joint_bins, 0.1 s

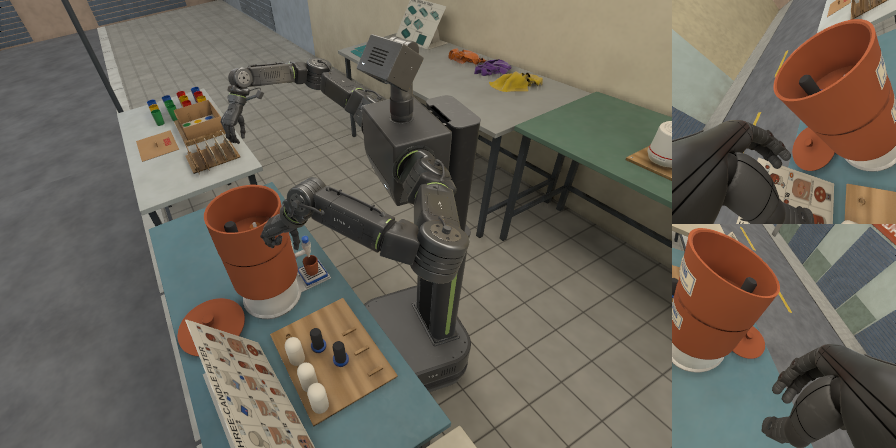R joints 123 72 -110 90 118 -69 -29, 519 -359 1185, 0 0 -100, 71 71 0, 22, tips 13 22 105, 20 57 105, 5 56 105, -8 34 56, -18 33 50. L joints 120 71 -103 122 94 -62 20, 462 222 1171, 1 0 -100, -83 55 -1, 50, tips 13 -8 105, 20 -71 106, 5 -71 105, -8 -34 55, -18 -32 50. Torso joints 781. Base. Camera 456 964 1858, -13 -74 -66, -96 27 -11

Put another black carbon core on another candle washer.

128 128 128 128 128 128 128 71 128 128 128 128 128 128 128 128 128 128 128 128 128 128 128 119 133 123 133 115 136 131 157 128 128 128 128 128 128 128 128 128 128 128 128 128 128 128 128 128 128 128
